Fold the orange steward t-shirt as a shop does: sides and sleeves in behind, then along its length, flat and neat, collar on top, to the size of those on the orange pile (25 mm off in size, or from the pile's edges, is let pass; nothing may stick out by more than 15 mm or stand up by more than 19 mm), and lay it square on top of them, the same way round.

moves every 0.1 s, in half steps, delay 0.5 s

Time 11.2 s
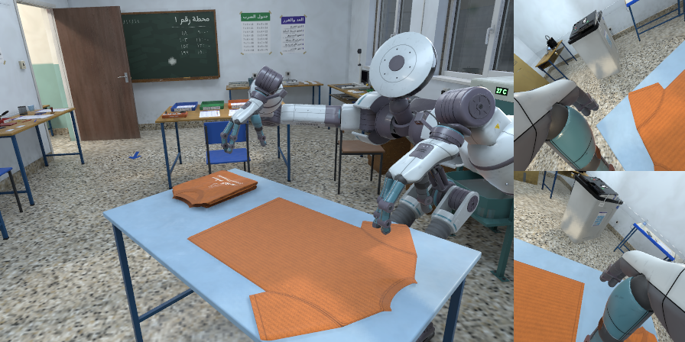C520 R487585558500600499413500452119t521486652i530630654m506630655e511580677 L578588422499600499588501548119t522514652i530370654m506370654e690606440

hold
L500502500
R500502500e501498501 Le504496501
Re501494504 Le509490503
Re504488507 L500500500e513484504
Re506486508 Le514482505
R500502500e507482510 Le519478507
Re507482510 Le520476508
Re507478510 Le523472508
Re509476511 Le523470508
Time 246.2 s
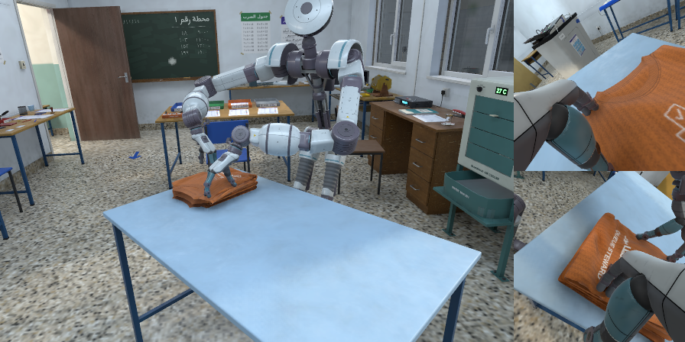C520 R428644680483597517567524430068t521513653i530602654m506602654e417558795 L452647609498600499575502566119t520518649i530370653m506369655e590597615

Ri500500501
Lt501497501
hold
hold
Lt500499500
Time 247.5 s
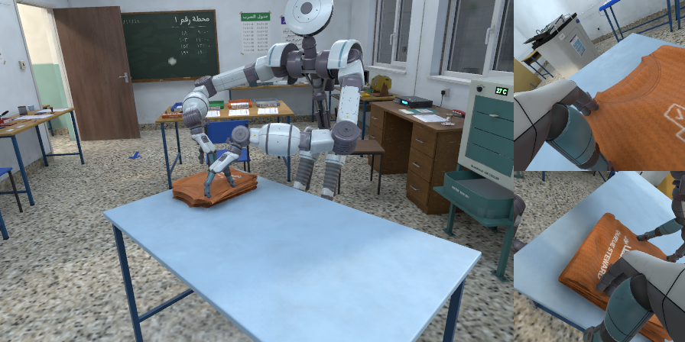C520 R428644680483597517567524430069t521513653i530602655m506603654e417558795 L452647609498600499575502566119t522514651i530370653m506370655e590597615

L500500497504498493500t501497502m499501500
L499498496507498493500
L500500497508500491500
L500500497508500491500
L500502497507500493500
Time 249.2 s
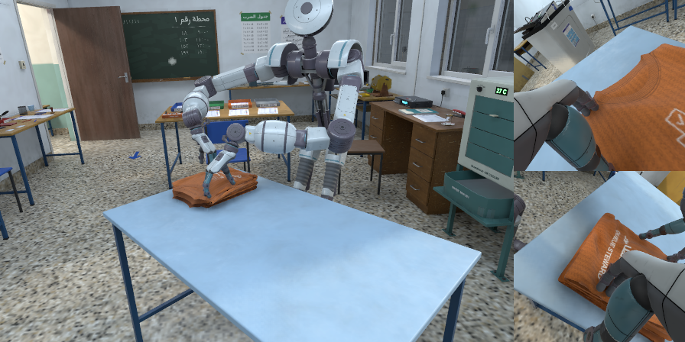C520 R428644680483597517567524430069t521513653i530602654m506603654e417558795 L451645609506600505574492567119t522513652i530371653m505370654e584595614

L490504510i500499500m502501500
L492502509m502501500
L492502509i500499500
Lm502500500
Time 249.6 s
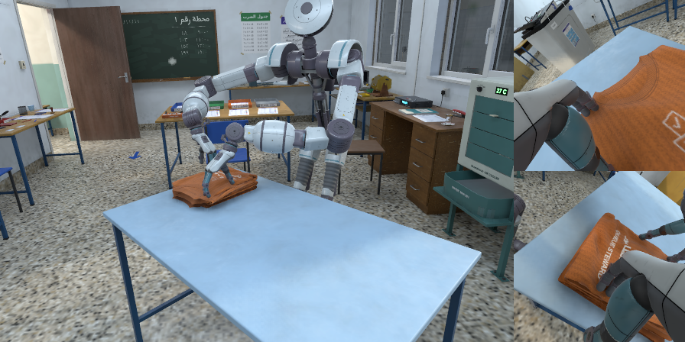C520 R428644680483597517567524430069t521513653i530602654m506603654e417558795 L450645610506600505574492567119t522513652i530373654m505370655e583595615

L496504507
hold
L497502503i500499500
L499502501
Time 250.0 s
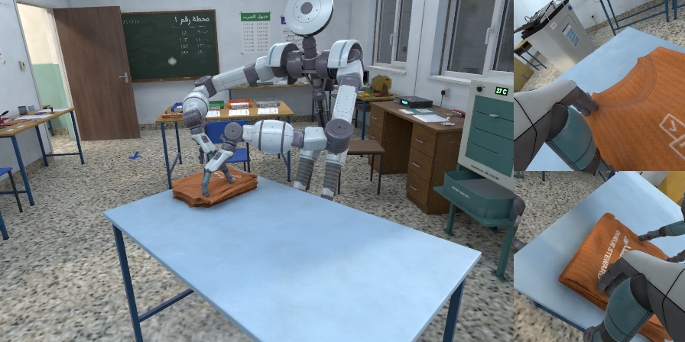C520 R428644680483597517567524430069t521513653i530602654m506603654e417558795 L449645611506600505574492567119t522513652i530371654m505370655e582595615

Lm502501500
hold
hold
Lm501501500
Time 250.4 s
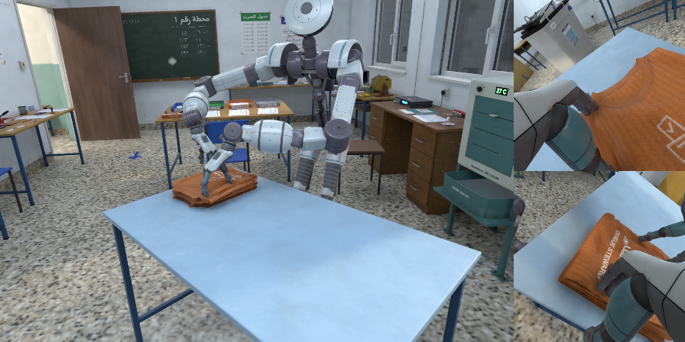C520 R428644680483597517567524430069t521513653i530602654m506603654e417558795 L449645612506600505574492567119t522513652i530370654m506369655e581595616

Lm500501500
hold
Li500501500
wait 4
Lm500501500
hold
Li501500500
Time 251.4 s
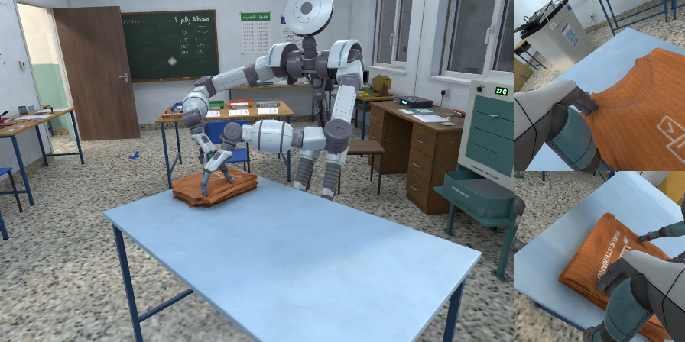C520 R428644680483597517567524430069t521513653i530602654m506603654e417558795 L448645612506600506574492567119t522513652i530371653m506370654e581595616

Li501501500m500500501
Li500502501
Li500503501
Li500501501
Li500499500
Lm501501500
hold
Li500499500
Lm501501500
hold
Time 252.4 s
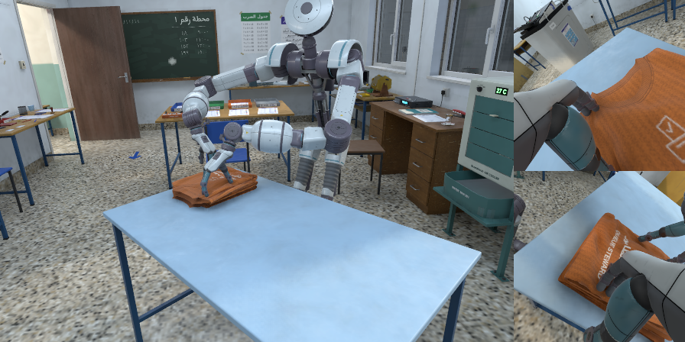C520 R428644680483597517567524430069t521513653i530602654m506603654e417558795 L448645612506600506574492567119t522513652i530372654m505369655e581595616

L499502499503500497500i499498499
L499502499504500496500
L497500500506502494500i499497499
L497498500507502493500i500495498
L497498497508500491500
L497498497510500490500
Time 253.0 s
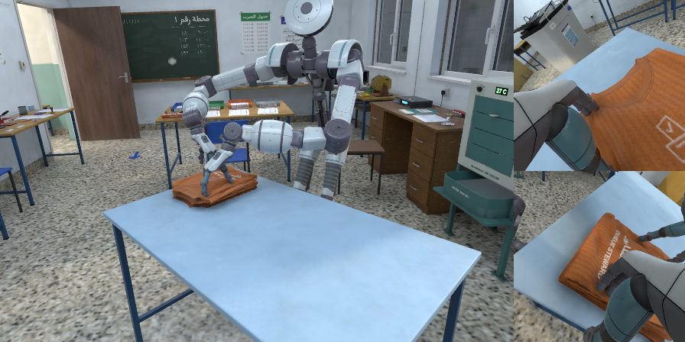C520 R428644680483597517567524430069t521513653i530602654m506603654e417558795 L448645612506600506574491567119t522513652i530372654m506370654e581595616

L496498499511500488500
L496502499511502488500i500495498
L496504499511500488500
L497506500510500490500i501494498
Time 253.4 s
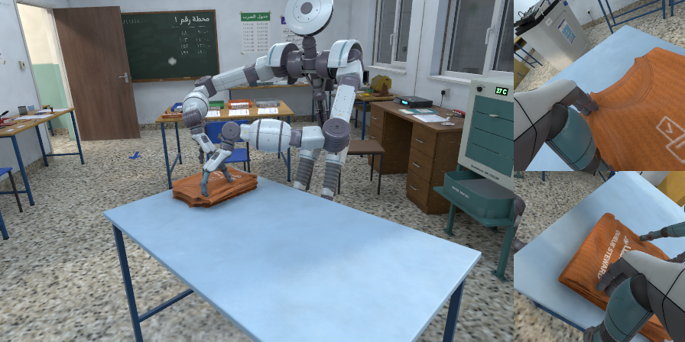C520 R428644680483597517567524430069t521513653i530602654m506603654e417558795 L448645612510599509574486566119t522513652i529372654m506370654e579594616

L499506501
L497506503
L497506503m502501501
L496504504
